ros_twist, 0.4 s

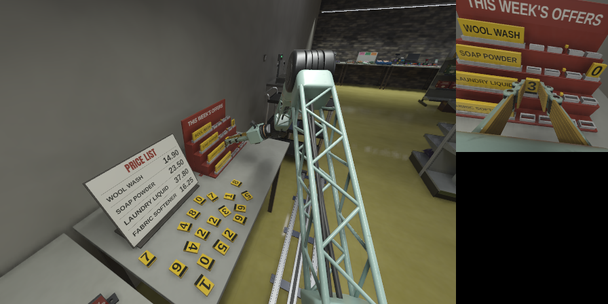R 1028 -254 126, 69 58 -44, 64 -77 -1, 38. Base. Head -23 32. Camera 62 175 689, 78 -33 -53, -39 -92 0

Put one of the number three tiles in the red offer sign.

twist: {linear: {x: 0.001, y: 0.000, z: -0.022}, angular: {x: 0.00, y: 0.00, z: 0.00}}
gripper: {position: 0.036}
cmd_vel: {linear: {x: 0.000, y: 0.000}, angular: {z: 0.000}}
head: {pan: 0.00, tilt: 0.00}
